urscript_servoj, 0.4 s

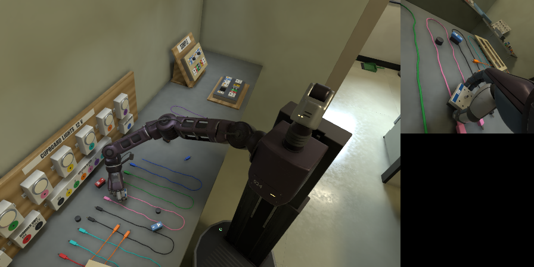R joints 40 69 -62 47 131 -68 -103, 407 -484 31, 0 0 -100, 50 87 0, 50, tips 13 8 105, 20 71 105, 5 71 105, -8 33 55, -18 33 49. Torso joints 742. Base. Camera 678 115 1026, -57 -44 -70, -68 72 10
servoj([0.7056, 1.2004, -1.0740, 0.8190, 2.2887, -1.1905, -1.8007])
rq_move(95)
set_thumb([0.013, 0.008, 0.105])
set_index([0.020, 0.071, 0.105])
set_middle([0.005, 0.071, 0.105])
set_ring([-0.008, 0.033, 0.055])
set_little([-0.018, 0.033, 0.049])
set_torso([0.742])
set_base([0.000, 0.000, 0.0000])

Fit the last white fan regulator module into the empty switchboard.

servoj([0.7041, 1.1916, -1.0733, 0.8061, 2.2868, -1.1907, -1.8073])
rq_move(169)
set_thumb([0.013, 0.020, 0.104])
set_index([0.019, 0.064, 0.105])
set_middle([0.005, 0.065, 0.105])
set_ring([-0.008, 0.034, 0.054])
set_little([-0.018, 0.033, 0.048])
set_base([0.000, 0.000, -0.0001])
